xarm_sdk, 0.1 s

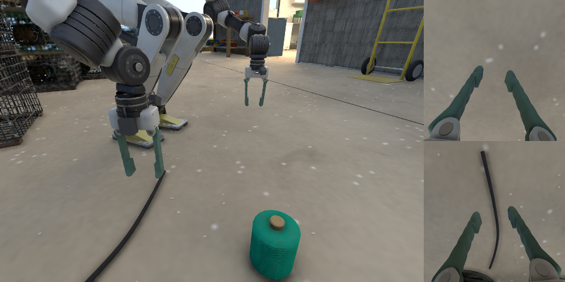R 315 -385 107, 0 0 -100, 95 31 0, 60. L 429 249 127, 0 0 -100, -94 -34 0, 50. Camera 658 -706 402, -38 81 -44, 91 42 -1
right.set_servo_cartesian([315.3, -385.5, 107.1, -179.9, 0.1, 108.0])
right.set_gripper_position(413)
left.set_servo_cartesian([429.0, 249.1, 127.2, 179.8, 0.0, -70.3])
left.set_gripper_position(342)

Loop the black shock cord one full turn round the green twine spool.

right.set_servo_cartesian([316.2, -386.0, 88.1, -180.0, 0.1, 108.1])
left.set_servo_cartesian([429.0, 249.1, 108.2, 179.9, 0.0, -70.2])
